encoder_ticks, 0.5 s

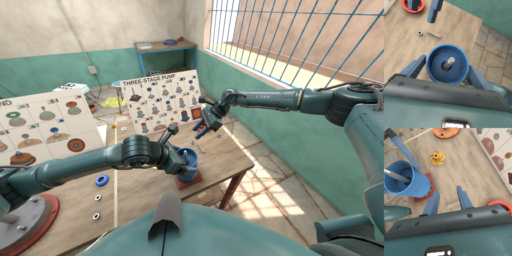R joints 90 40 -107 86 -51 51 -66, 508 -92 123, -4 64 -77, 100 6 0, 42. L joints 59 34 -78 125 -132 63 26, 382 -26 118, 30 -57 -77, -89 -46 -1, 102. Torso joints 398. Base. Camera 111 -13 531, 72 -11 -68, -15 -99 0
3077,2506,832,3024,1468,2630,1295,42,2715,2438,1164,3471,551,2765,2342,102,398,0,0,2048

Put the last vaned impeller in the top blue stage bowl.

3029,2331,856,2927,1473,2668,1231,42,2787,2612,1233,3575,744,2789,2271,56,396,0,0,2048
